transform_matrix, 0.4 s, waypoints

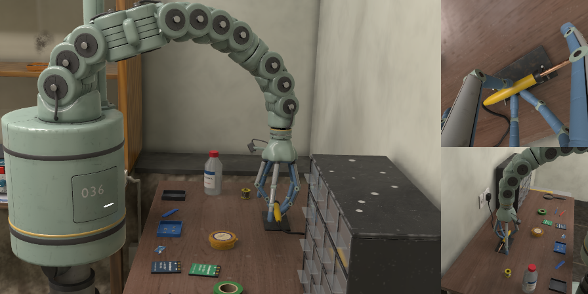R 323 458 46, 7 -6 -100, 67 74 0, 18, tips 0 -14 191, 113 -37 184, 9 13 191, -9 12 191, -113 -37 184. Camera 1235 -693 626, -68 68 -27, 70 71 3
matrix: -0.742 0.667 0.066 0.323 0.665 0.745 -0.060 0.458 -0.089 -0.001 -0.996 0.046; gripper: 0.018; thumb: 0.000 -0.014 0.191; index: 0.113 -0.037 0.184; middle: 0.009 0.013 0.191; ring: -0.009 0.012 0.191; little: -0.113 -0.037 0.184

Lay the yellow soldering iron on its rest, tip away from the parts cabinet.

matrix: -0.743 0.666 0.066 0.323 0.664 0.746 -0.060 0.458 -0.089 -0.001 -0.996 0.045; gripper: 0.022; thumb: 0.000 -0.018 0.192; index: 0.108 -0.035 0.187; middle: 0.010 0.015 0.191; ring: -0.010 0.014 0.191; little: -0.108 -0.035 0.187
